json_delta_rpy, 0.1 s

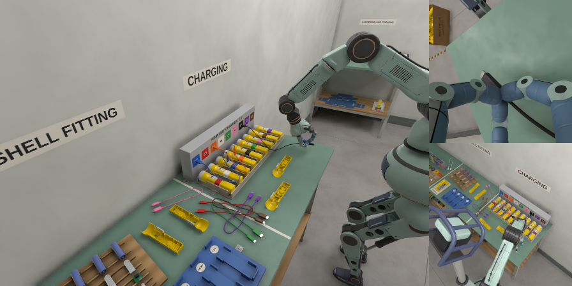R 394 81 47, -46 -27 -85, 74 42 -53, 0, tips 0 -6 131, 9 3 133, -8 4 133. Base. Camera 192 1131 679, 51 -67 -53, -81 -59 -4

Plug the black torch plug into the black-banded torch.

{"arm": {"position": {"x": 9.7, "y": 8.3, "z": 17.7}, "rotation": {"roll": 2.1, "pitch": -3.5, "yaw": -1.9}}}
